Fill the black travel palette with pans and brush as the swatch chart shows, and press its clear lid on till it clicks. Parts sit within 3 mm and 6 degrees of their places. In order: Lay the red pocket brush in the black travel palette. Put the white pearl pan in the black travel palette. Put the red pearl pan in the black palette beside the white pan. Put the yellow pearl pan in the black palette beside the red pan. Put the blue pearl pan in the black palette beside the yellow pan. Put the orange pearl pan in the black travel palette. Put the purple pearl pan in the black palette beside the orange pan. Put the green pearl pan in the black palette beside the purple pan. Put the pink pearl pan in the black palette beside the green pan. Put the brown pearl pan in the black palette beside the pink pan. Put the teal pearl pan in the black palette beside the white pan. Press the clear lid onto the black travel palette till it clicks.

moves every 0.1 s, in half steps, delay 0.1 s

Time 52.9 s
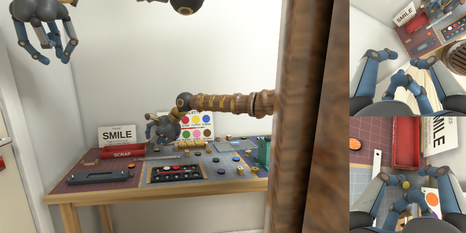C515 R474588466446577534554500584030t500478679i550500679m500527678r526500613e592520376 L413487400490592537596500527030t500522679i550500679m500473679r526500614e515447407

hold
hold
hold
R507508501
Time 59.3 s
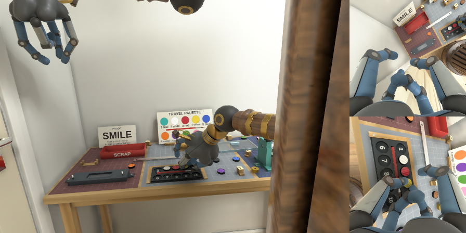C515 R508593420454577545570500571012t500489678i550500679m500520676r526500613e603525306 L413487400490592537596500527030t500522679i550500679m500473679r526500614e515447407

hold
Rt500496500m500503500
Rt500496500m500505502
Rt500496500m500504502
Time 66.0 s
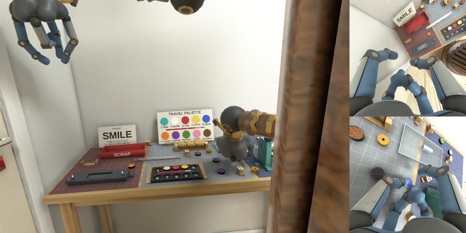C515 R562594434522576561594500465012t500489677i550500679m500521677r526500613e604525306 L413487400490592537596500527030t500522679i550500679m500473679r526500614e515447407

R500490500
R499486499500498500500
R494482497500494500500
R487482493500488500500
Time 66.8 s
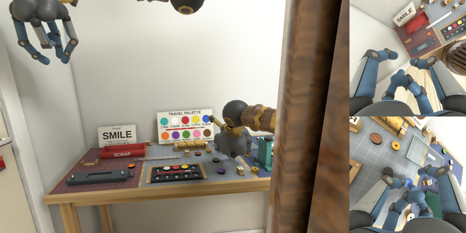C515 R555589432511577563598500482012t500489677i550500679m500521677r526500613e606524303 L413487400490592537596500527030t500522679i550500679m500473679r526500614e515447407

R460490484501464501500
R461492486499464501500
R460492487500464500500
R460494487500464500500
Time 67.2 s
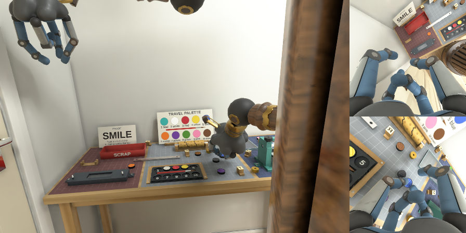C515 R546587429494576564600500510012t500489677i550500679m500521677r526500613e610523299 L413487400490592537596500527030t500522679i550500679m500473679r526500614e515447407

R459494486500464500500
R457494487500462503500
R457496487500464503500
R456498486500464500500
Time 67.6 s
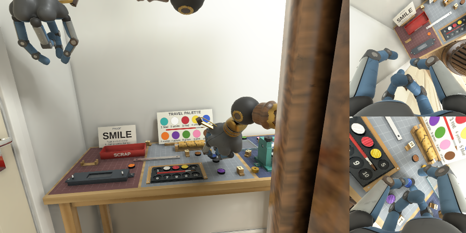C515 R536586426476576560593500537012t500489677i550500679m500521677r526500613e614523300 L413487400490592537596500527030t500522679i550500679m500473679r526500614e515447407

R454498484500464500500
R454500487499464501500
R453502486499464501500
R457504487500470500500
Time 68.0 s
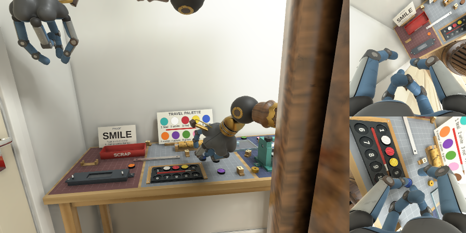C515 R525586423461576552580500560012t500489677i550500679m500521677r526500613e617524305 L413487400490592537596500527030t500522679i550500679m500473679r526500614e515447407

R464504488500478500500
R474508489499486501500
R483510492
R490508496
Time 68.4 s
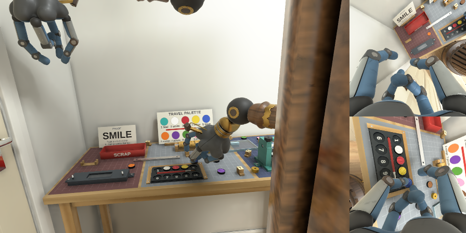C515 R518588421454576545570500571012t500489677i550500679m500521677r526500613e618525309 L413487400490592537596500527030t500522679i550500679m500473679r526500614e515447407

R497506497
R501504499
R501502499
hold
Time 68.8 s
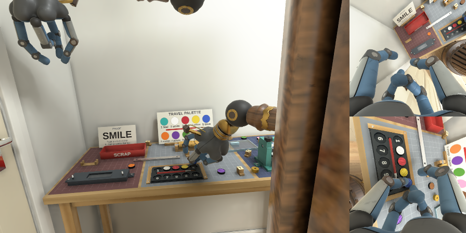C515 R517589421454576545570500571012t500489677i550500679m500521677r526500613e617525310 L413487400490592537596500527030t500522679i550500679m500473679r526500614e515447407

hold
R501502499
R503508497
R503510497
R503510497
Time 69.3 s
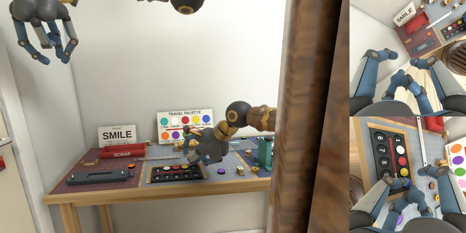C515 R517590420454576545570500571012t500489677i550500679m500521677r526500613e617525310 L413487400490592537596500527030t500522679i550500679m500473679r526500614e515447407

R501510499
R501508499
R501504499
hold
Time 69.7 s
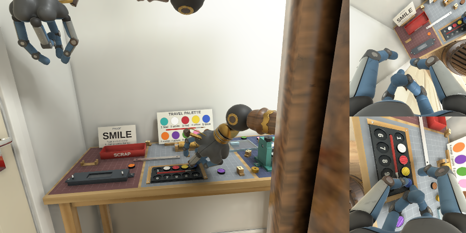C515 R517593420454576545570500571012t500489677i550500679m500521677r526500613e617525310 L413487400490592537596500527030t500522679i550500679m500473679r526500614e515447407

R501500499
hold
hold
hold
Rt500496500m500503500
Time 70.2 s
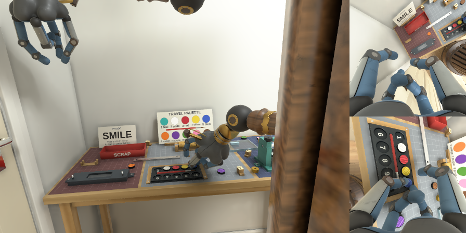C515 R517593420454576545570500571012t500489677i550500679m500521677r526500613e617525310 L413487400490592537596500527030t500522679i550500679m500473679r526500614e515447407

hold
hold
Rt500496500m500503500
Rt500496500m500505502
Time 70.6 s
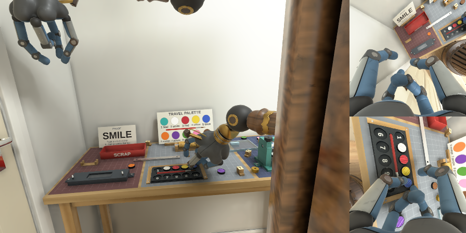C515 R517593420454576545570500571019t500485677i550500679m500523677r526500613e617525310 L413487400490592537596500527030t500522679i550500679m500473679r526500614e515447407

Rt500495501m500504502
Rt500495502m500502502
hold
hold
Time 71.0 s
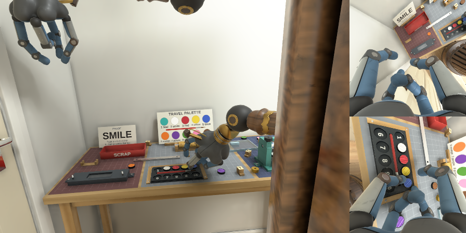C515 R517593420454576545570500571029t500479679i550500679m500527679r526500613e617525310 L413487400490592537596500527030t500522679i550500679m500473679r526500614e515447407

R501494499t500499500
R499488499
R497482500500498500500
R492480500500494500500
R482480502500486500500
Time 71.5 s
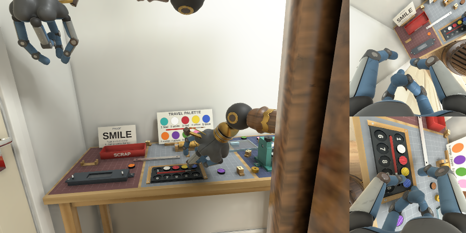C515 R517591420454576545570500572030t500478679i550500679m500527679r526500613e617525310 L413487400490592537596500527030t500522679i550500679m500473679r526500614e515447407

R470480505501478501500
R459482508501472501500
R449486510500468500500
R447488513500464500500
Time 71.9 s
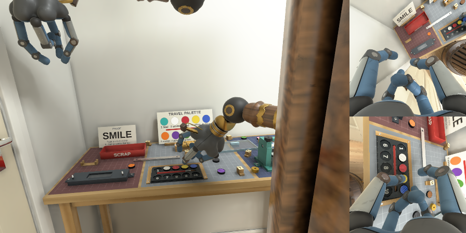C515 R510587421447576538558500581030t500478679i550500679m500527679r526500613e616526316 L413487400490592537596500527030t500522679i550500679m500473679r526500614e515447407

R445490511500464503500
R447490510500464503500
R447492510501464501500
R445492511501464501500
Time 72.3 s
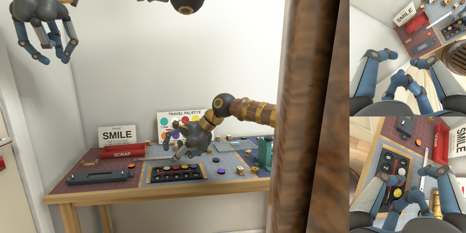C515 R498585424438575523535500594030t500478679i550500679m500527679r526500613e609528328 L413487400490592537596500527030t500522679i550500679m500473679r526500614e515447407

R445494511499464501500
R444496513499464501500
R442496512499464501500
R442496512499466501500
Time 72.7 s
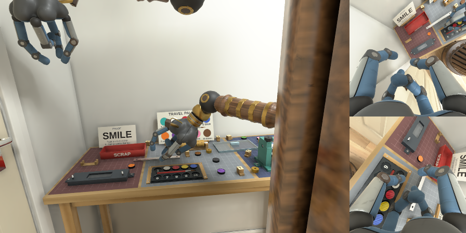C515 R485584426434575505508500600030t500478679i550500679m500527679r526500613e600528342 L413487400490592537596500527030t500522679i550500679m500473679r526500614e515447407

R442498512500466500500
R441500513501464501500
R438500513500464503500
R437502512499466501500
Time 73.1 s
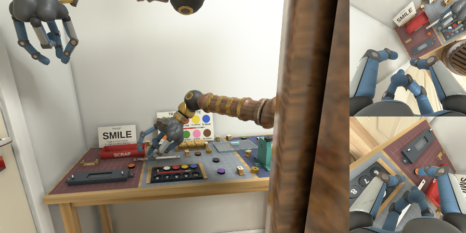C515 R472584428434574488481499598030t500478679i550500679m500527679r526500613e588524359 L413487400490592537596500527030t500522679i550500679m500473679r526500614e515447407

R437506512500466500500
R442508512500472500500
R452510510500482500500
R469510504500490500500 L503498497
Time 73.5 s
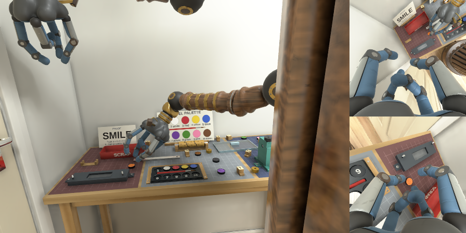C515 R458586430439573471457500590030t500478679i550500679m500527679r526500613e573515376 L413487400490592537596500527030t500522679i550500679m500473679r526500614e515447407

R484510499
R496508499
R500504500
R503502500
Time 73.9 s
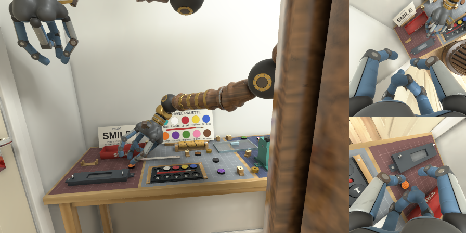C515 R453589430440573468453500588030t500478679i550500679m500527679r526500613e568510382 L413487400490592537596500527030t500522679i550500679m500473679r526500614e515447407

hold
hold
hold
hold
hold
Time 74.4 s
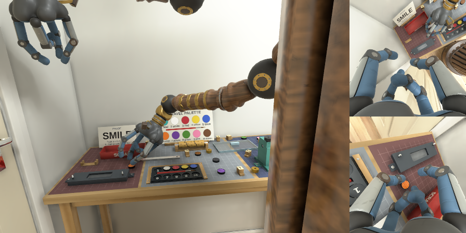C515 R453589431440574468453500589030t500478679i550500679m500527679r526500613e567510382 L413487400490592537596500527030t500522679i550500679m500473679r526500614e515447407

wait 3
R503506503
R503516506
R502518504
R501516501
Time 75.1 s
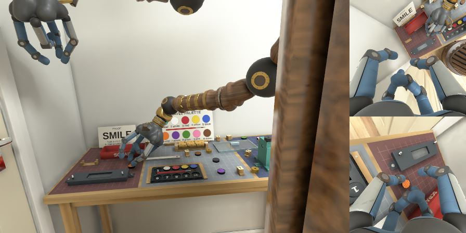C515 R453592432440573468453500589030t500478679i550500679m500527679r526500613e567509383 L413487400490592537596500527030t500522679i550500679m500473679r526500614e515447407

R501510499
R501504499
hold
hold
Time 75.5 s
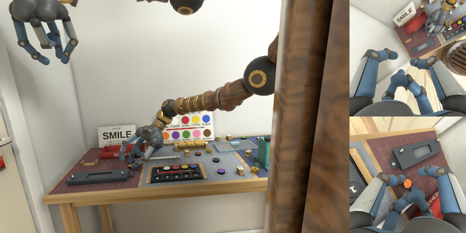C515 R453594432440573468453500589030t500478679i550500679m500527679r526500613e565508384 L413487400490592537596500527030t500522679i550500679m500473679r526500614e515447407

Rt500504500m500497500
Rt500505499m500494497
hold
Rt500506499m500494497
Rt500505499m500495498
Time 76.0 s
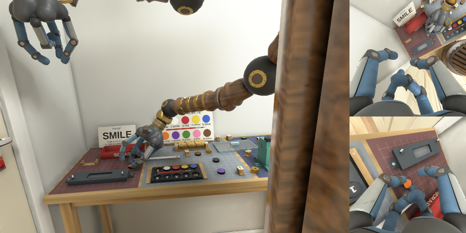C515 R453594432440574468453500589020t500483678i550500679m500522676r526500613e565508384 L413487400490592537596500527030t500522679i550500679m500473679r526500614e515447407

Rt500506498
Rt500506498m500495498
Rt500506498
hold
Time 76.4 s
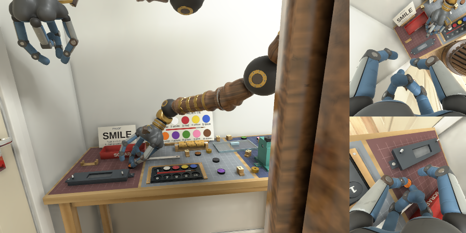C515 R453594432440574468453500589013t500488677i550500679m500520676r526500613e565508384 L413487400490592537596500527030t500522679i550500679m500473679r526500614e515447407

hold
hold
Rt500504498m500494497
R501496499
R501492499
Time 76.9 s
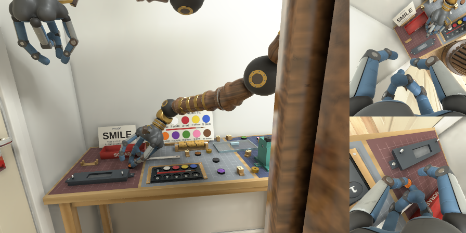C515 R453594432440573468453500589012t500489678i550500679m500520676r526500613e565508384 L413487400490592537596500527030t500522679i550500679m500473679r526500614e515447407

R503488497
R504482496500502500500
R505478494500506500500
R511478488500512500500
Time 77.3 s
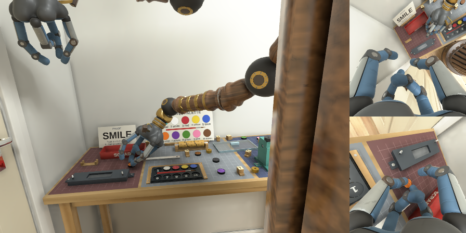C515 R453592432440574469454500589012t500489678i550500679m500520676r526500613e566509383 L413488400490592537596500527030t500522679i550500679m500473679r526500614e515447407

R519480482500518500500
R525482477501526501500
R527484471500534503500
R530486468499536501500
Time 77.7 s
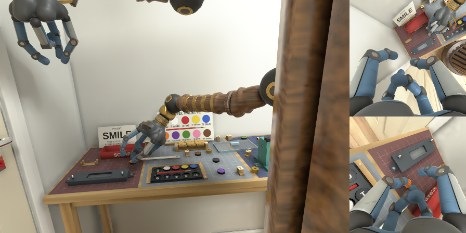C515 R456588429437574478467500594012t500489678i550500679m500520676r526500613e575517373 L413488400490592537596500527030t500522679i550500679m500473679r526500614e515447407

R530488468500536500500
R529492469501536501500
R530496468501536501500
R530496468500536500500
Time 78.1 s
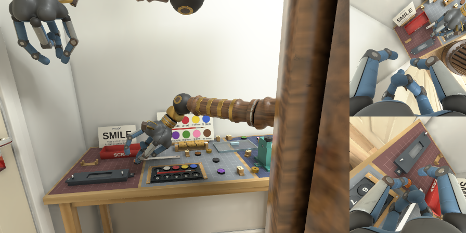C515 R463585422432574498497500600012t500489678i550500679m500520676r526500613e590526352 L413487400490592537596500527030t500522679i550500679m500473679r526500614e515447407

R530496468499536501500
R530498468501536501500
R530500468501536501500
R529500467500536500500
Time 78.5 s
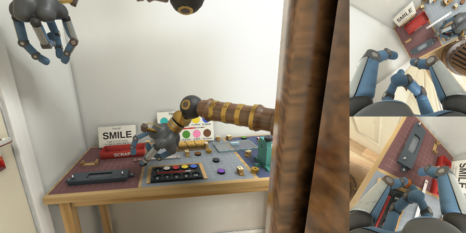C515 R469585417434574514521500598012t500489678i550500679m500520676r526500613e597528342 L413487400490592537596500527030t500522679i550500679m500473679r526500614e515447407

R530502465500536500500
R532504467501536501500
R530504465501536501500
R529504469500530500500
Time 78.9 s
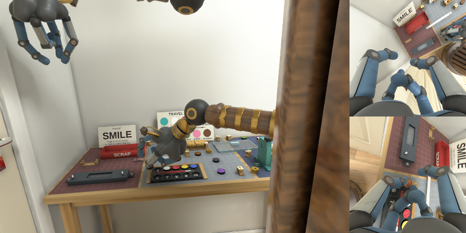C515 R476585411440573531546500589012t500489678i550500679m500520676r526500613e606528332 L413487400490592537596500527030t500522679i550500679m500473679r526500614e515447407

R525506474500522500500
R519512480501514499500
R514512485501508499500
R507510493
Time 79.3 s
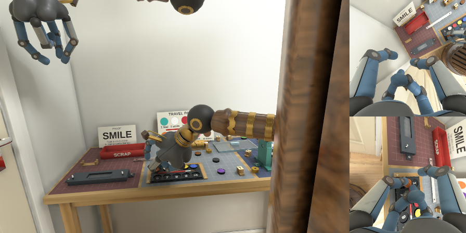C515 R482587406446573541561500579012t500489678i550500679m500520676r526500613e611528326 L413487400490592537596500527030t500522679i550500679m500473679r526500614e515447407

R503506497
R501504499
hold
hold
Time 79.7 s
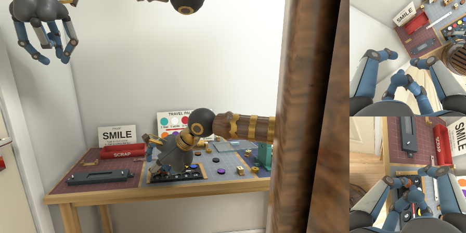C515 R482589405447573542562500578012t500489678i550500679m500520676r526500613e611528326 L413487400490592537596500527030t500522679i550500679m500473679r526500614e515447407

hold
R501504499
R501508499
R500510500
R500510500
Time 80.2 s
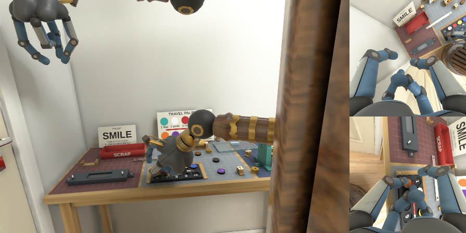C515 R482590405447574542562500578012t500489678i550500679m500520676r526500613e611528326 L413487400490592537596500527030t500522679i550500679m500473679r526500614e515447407

R501508499
R503508497
hold
R501502499
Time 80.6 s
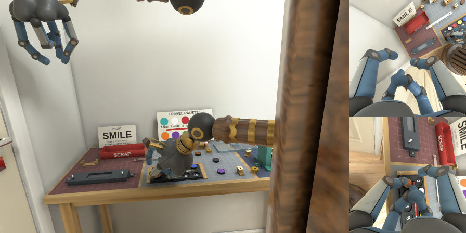C515 R482592405447574542562500578012t500489678i550500679m500520676r526500613e611528326 L413487400490592537596500527030t500522679i550500679m500473679r526500614e515447407

hold
hold
hold
Rt500496500m500503500
